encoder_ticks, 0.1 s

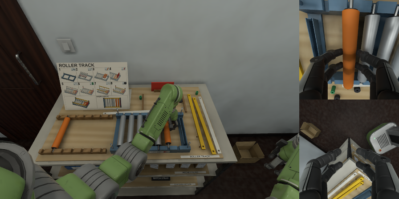R joints 32 -15 88 36 126 140 -55, 445 -426 1023, 0 0 -100, -85 53 0, 34, tips 18 -25 147, 18 24 146, -18 24 146, -18 -24 146. L joints -18 25 16 70 123 144 67, 562 36 953, 0 0 -100, -27 96 0, 24, tips 18 20 146, 18 -20 146, -18 -20 146, -18 20 146. Torso joints 800. Base. Head 14 47. Camera 112 17 1647, 66 17 -73, 24 -97 0
2414,1877,3053,2454,3480,3645,1427,34,18,-25,147,18,24,146,-18,24,146,-18,-24,146,1838,2332,2228,2847,3446,3690,2811,24,18,20,146,18,-20,146,-18,-20,146,-18,20,146,800,0,0,2048,2207,2584

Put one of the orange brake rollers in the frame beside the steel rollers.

2414,1876,3054,2454,3481,3645,1427,34,18,-25,147,18,25,146,-18,25,146,-18,-25,146,1838,2337,2218,2846,3458,3675,2823,10,18,-12,130,18,25,117,-18,25,117,-18,-23,118,800,0,0,2048,2207,2584
